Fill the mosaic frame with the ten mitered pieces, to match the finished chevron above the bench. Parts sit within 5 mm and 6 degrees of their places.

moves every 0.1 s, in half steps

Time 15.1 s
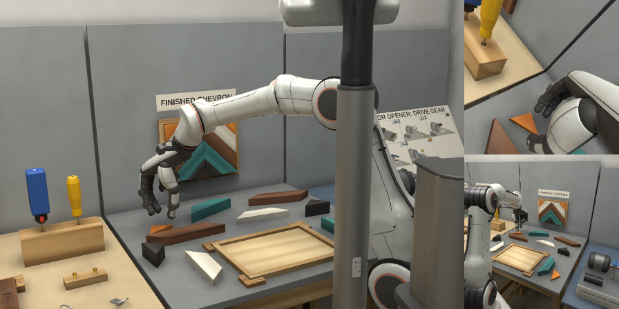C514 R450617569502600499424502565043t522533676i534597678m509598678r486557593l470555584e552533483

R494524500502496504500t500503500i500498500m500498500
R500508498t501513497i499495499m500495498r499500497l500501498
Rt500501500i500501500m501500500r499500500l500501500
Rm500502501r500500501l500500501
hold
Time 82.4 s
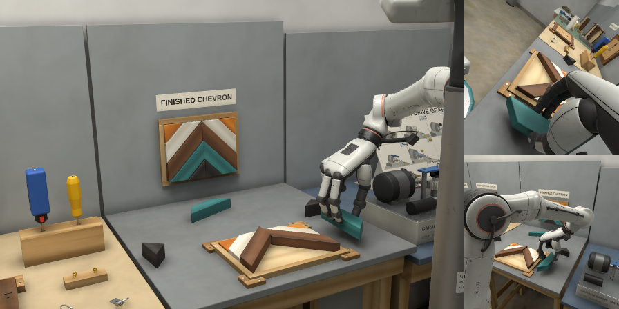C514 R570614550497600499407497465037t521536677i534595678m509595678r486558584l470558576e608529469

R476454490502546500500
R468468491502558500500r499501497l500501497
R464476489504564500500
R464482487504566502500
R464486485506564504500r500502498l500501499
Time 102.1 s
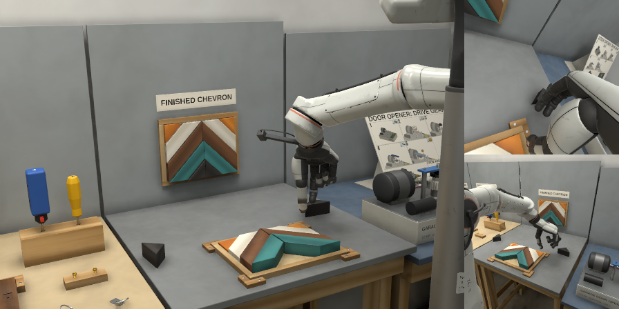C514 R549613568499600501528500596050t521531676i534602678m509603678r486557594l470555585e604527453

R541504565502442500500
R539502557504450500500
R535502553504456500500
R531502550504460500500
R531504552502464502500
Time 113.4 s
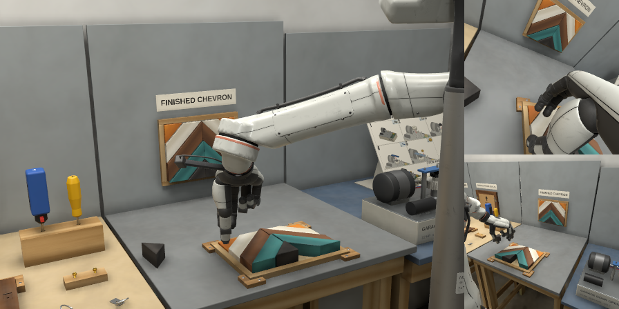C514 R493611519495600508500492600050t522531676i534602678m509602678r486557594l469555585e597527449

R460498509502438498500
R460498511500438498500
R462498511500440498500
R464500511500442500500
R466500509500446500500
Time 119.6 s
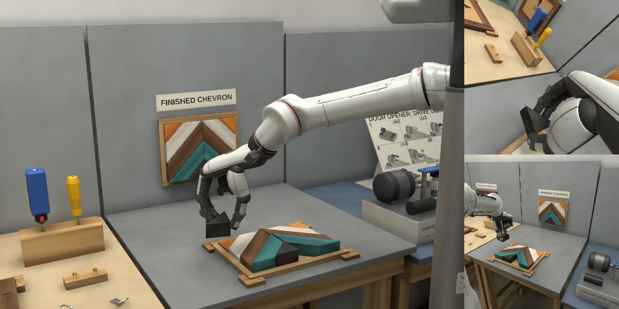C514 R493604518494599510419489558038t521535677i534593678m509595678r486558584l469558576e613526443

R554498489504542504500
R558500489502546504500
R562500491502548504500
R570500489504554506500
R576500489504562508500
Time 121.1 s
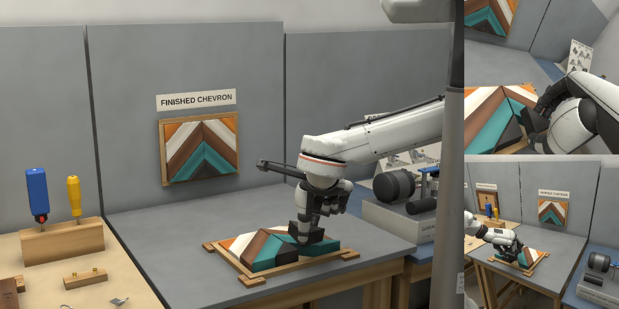C514 R539609511491596525536480591038t521535677i534593678m509595678r486558584l469558576e635530439

hold
Rt502506499r499501499
hold
hold
R500500502
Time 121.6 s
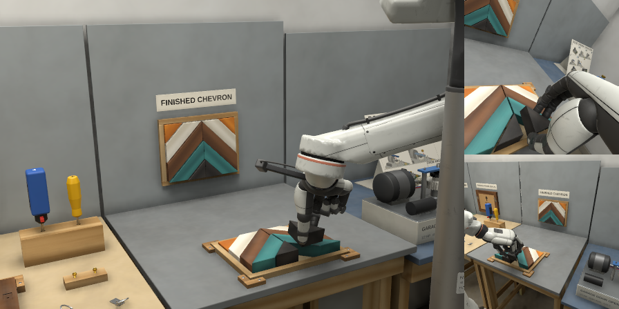C514 R539609511492597525536480591038t522535677i534593678m509595678r485559583l469558576e634530439

hold
hold
R504514504
R506528506
R506532504
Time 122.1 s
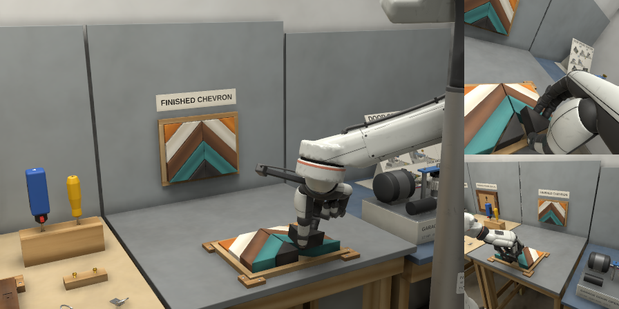C514 R540613512492597524535480591038t522535677i534594678m509595678r485559583l469558576e633529439

R502530502
R496520504
R490508508
R492502508
R496504504
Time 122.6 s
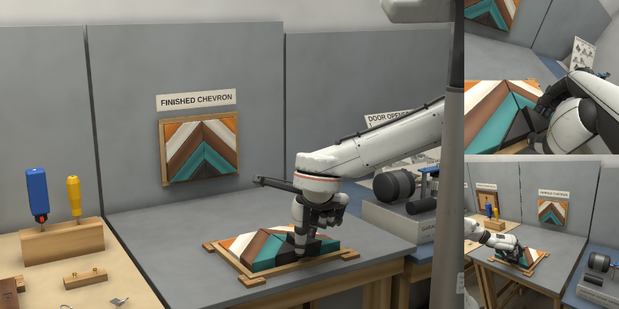C514 R538618514492597525536480591038t522535677i534594678m509595678r485559583l469558576e630528439

R500506502
R502508500
R502508500
R502508500t500506499
hold
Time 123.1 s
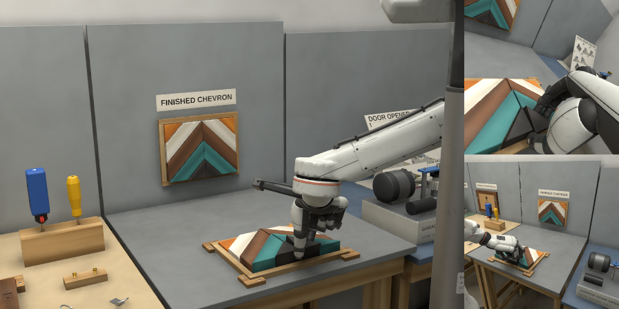C514 R538620514492597525536480591038t522535677i534593678m509594677r485559583l469558576e629528440

hold
Rt500504499i500498500
Rt500501500i500499500m500499500
Rt500499500i500501500m500501500
Rt500499500m500502500
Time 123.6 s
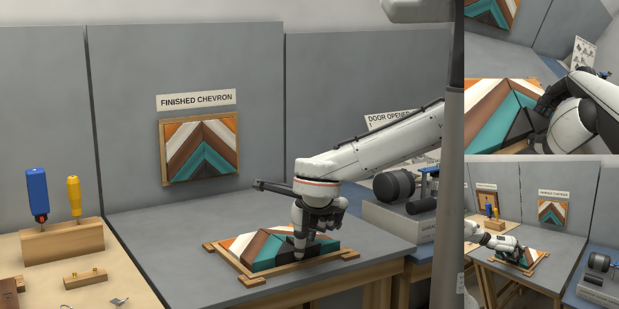C514 R538620514492597525536479591039t522533677i534594678m509594677r485559583l469558576e629528440

Rt500498500i500502500m500503500
Rt500498500i500503500m500504501
Rt500495500i500508500m500508501r500500502l500499501
Rt500494500i500510500m500513501r500500504l501498504
Rt500496500m500515502r500500505l501498504
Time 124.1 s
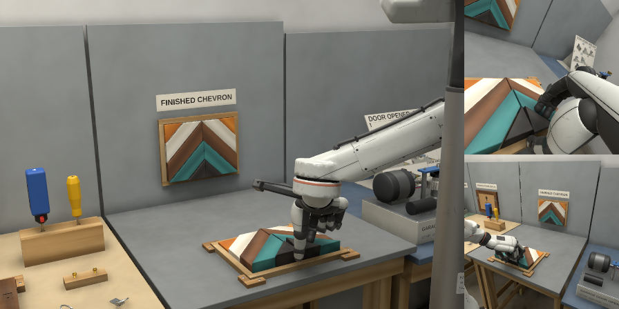C514 R538620514492597525536480591051t522528677i534602678m509598676r486559585l469557578e629528440

Rm500514502r500501505l501498504
Rm499508501r500500503l501499504
Rm499504501r500500503
Rm500501500l501500502
Rm500498500r500499502l500500502
Rm500497500
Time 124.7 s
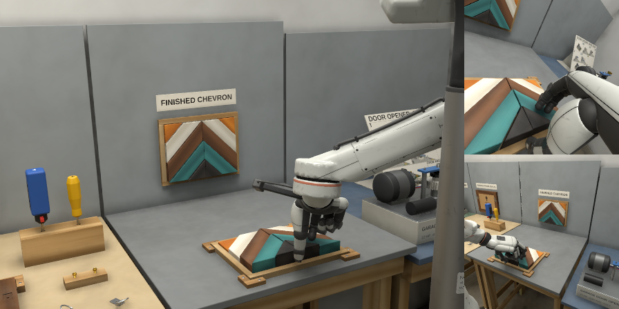C514 R538620514492597525536480591061t522527677i534606678m509612678r486558592l470555584e629528440

Rm500496500r500499501
R500496500m500495500r500499501
R500484500m500495500
R502468500
R508446500498500500500
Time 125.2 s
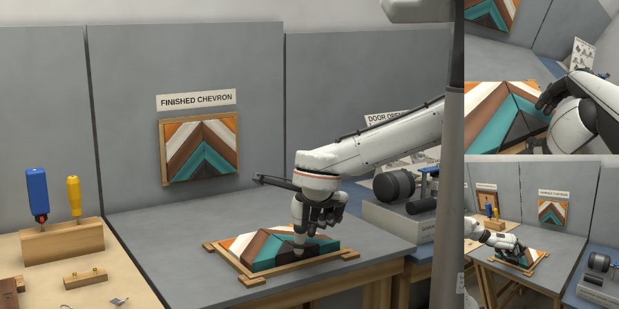C514 R538615514492597524535480591058t522527677i534606678m509606678r486557594l469555585e630528439

R514430502494500498500
R528420502484500494500
R540418501476500492500
R542426501476500492500
R538440501478500492500
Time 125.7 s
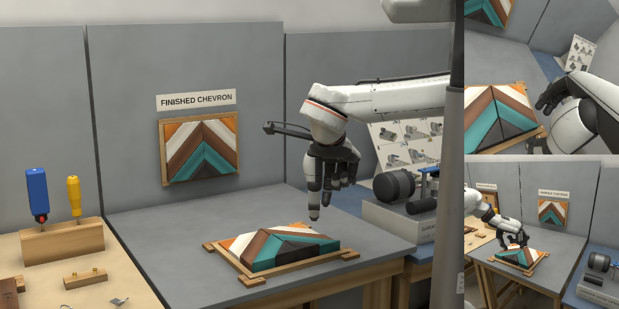C514 R547595513497600507534495594058t522527677i534606678m509606678r486557594l469555585e636531434

R530458500484500492500
R522472500490500494500
R512486500494502496500
hold
hold
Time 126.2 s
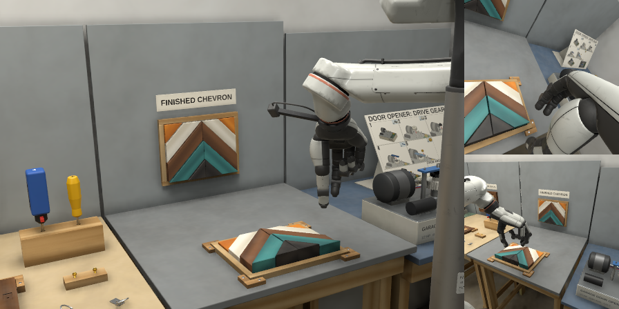C514 R550589512500600499535501594058t522527677i534606678m509606678r486557594l469555585e635531432

hold
hold
hold
hold
hold
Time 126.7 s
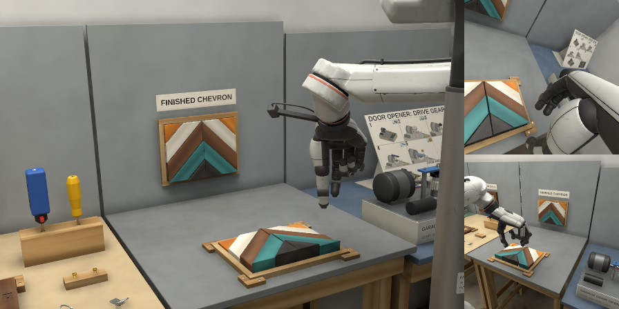C514 R550589512500600499535501594058t522527677i534606678m509606678r486557594l469555585e635531432

hold
hold
hold
hold
hold
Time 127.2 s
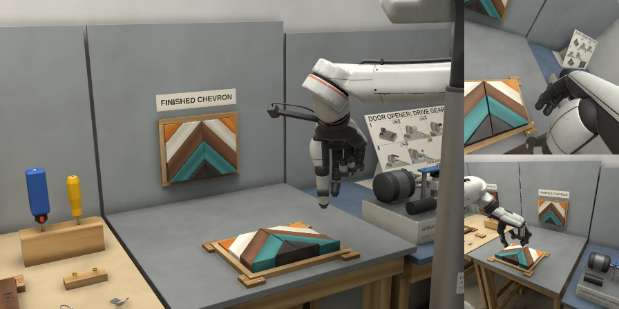C514 R550589512500600499535501594058t522527677i534606678m509606678r486557594l469555585e635531432

done
